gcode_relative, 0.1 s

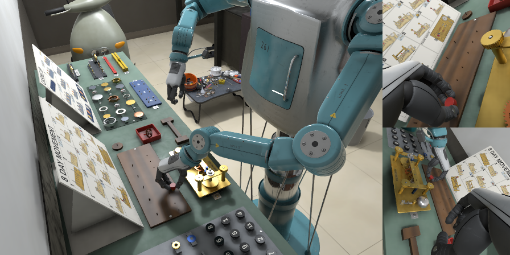R 339 -227 156, -1 0 -100, 76 65 0, 10, tips 18 30 106, 17 65 108, 6 44 74. L 476 23 29, 0 0 -100, -83 56 0, 12, tips 16 -35 123, 24 -61 125, 7 -62 125. Base. Camera 692 640 717, -34 -73 -59, -89 45 -4

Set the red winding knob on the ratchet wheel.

T1 G91 G1 X0.0 Y0.0 Z0.0 A0.0 B0.0 C0.0 S10.0
T2 G91 G1 X0.1 Y0.2 Z1.5 A0.0 B0.0 C0.0 S0.0
